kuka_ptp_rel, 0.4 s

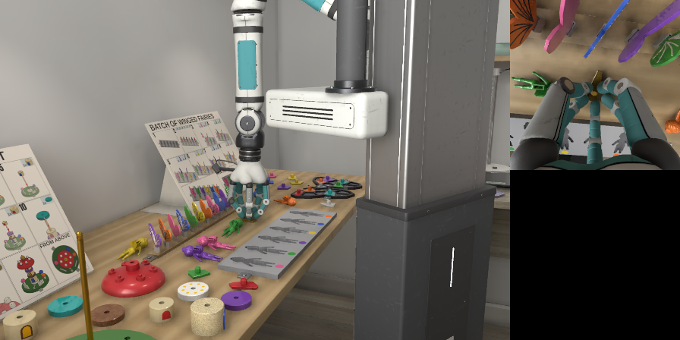R joints -20 48 132 -24 -2 151, 376 122 23, 3 3 -100, -28 -96 -3, 22, tips 0 -19 146, 18 -6 146, 11 15 146, -11 15 147, -18 -6 146. Torso joints 765. Base. Camera -652 801 407, 81 -55 -21, -57 -82 -2

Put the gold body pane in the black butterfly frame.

PTP_REL {A1 -1.03, A2 0.50, A3 -1.30, A4 -0.35, A5 2.58, A6 1.36}
GRIP(21.9)
